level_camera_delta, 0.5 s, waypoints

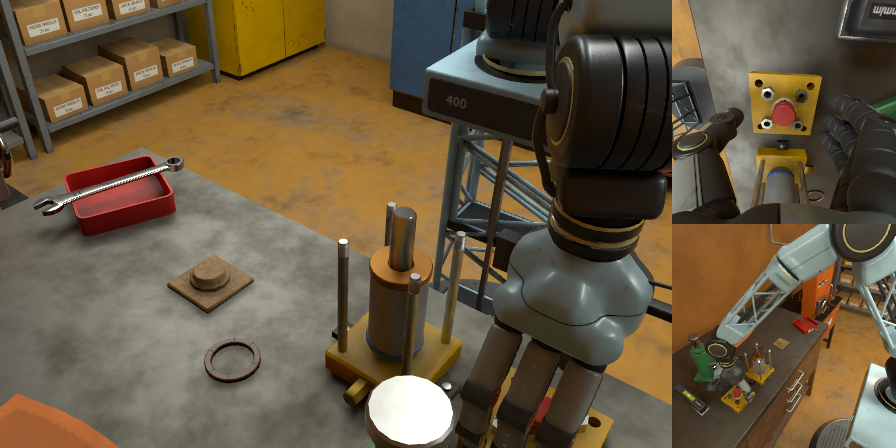R 180 439 350, 0 100 -1, -62 0 -78, 111, tips 0 -68 177, 30 66 179, 0 66 179, -30 65 179. Base. Camera 1398, 0 58 81, 100 0 0

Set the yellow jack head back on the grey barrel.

R501502498500500499506t500497499i500503500m500504500r500504500 B500500500
